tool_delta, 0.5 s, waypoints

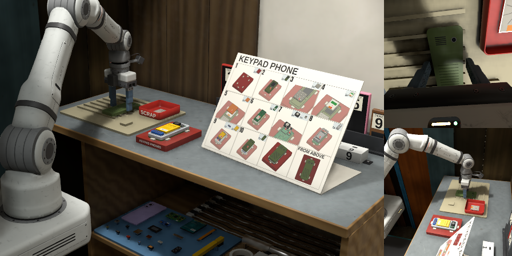R -238 631 1901, 0 100 0, 76 0 -65, 68. Camera 665, 0 35 94, 100 -1 0

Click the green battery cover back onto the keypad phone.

R500500502500500500480
